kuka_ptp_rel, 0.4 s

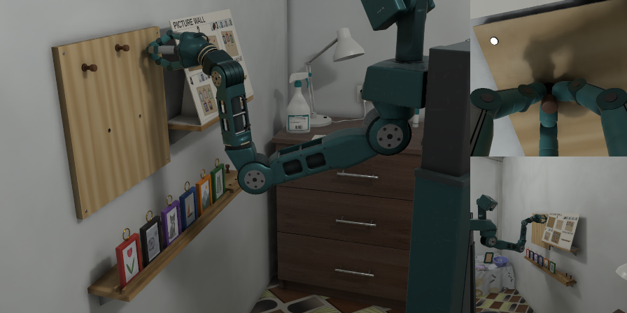R joints -42 65 109 -47 -57 -128, 596 316 1285, 90 43 -1, -28 57 -77, 9, tips 0 -12 151, 12 7 150, -11 6 150. Torso joints 454. Base. Camera -629 1132 1473, 71 -63 -32, -67 -74 -4

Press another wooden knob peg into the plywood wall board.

PTP_REL {A1 0.04, A2 -0.01, A3 -0.06, A4 0.01, A5 0.03, A6 0.06}
GRIP(26.0)
SET_thumb({thumb_x 0.0, thumb_y -9.5, thumb_z 1.5})
SET_index({index_x 6.6, index_y 3.9, index_z 2.3})
SET_middle({middle_x -5.5, middle_y 3.9, middle_z 2.1})
SET_base({forward -0.3, left 0.0, turn_left -0.03})
